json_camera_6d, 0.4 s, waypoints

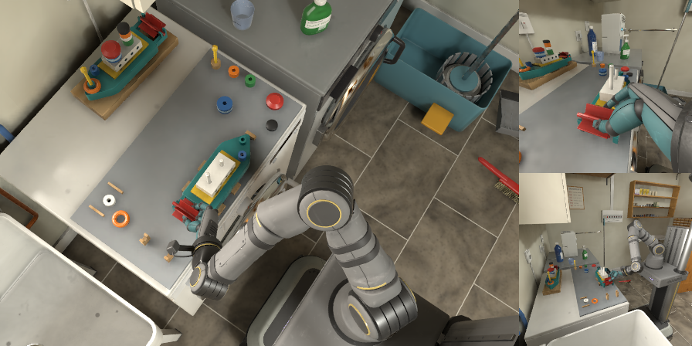R -158 90 1211, -61 -18 77, 58 -76 28, 6, tips 13 26 104, 13 50 105, 6 38 53. Base. Camera 1264, 5 -31 -95
{"arm": {"position": [-0.158, 0.090, 1.211], "rotation": [-0.536, -0.618, -0.575, 0.580, -0.765, 0.281], "gripper": 0.006, "thumb": [0.013, 0.026, 0.104], "index": [0.013, 0.050, 0.105], "middle": [0.006, 0.038, 0.053]}, "base": [0.000, 0.000, 0.000]}

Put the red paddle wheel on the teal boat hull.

{"arm": {"position": [-0.158, 0.094, 1.221], "rotation": [-0.547, -0.615, -0.569, 0.573, -0.770, 0.281], "gripper": 0.000, "thumb": [0.014, 0.034, 0.102], "index": [0.015, 0.042, 0.102], "middle": [0.006, 0.038, 0.053]}, "base": [0.000, 0.000, 0.000]}
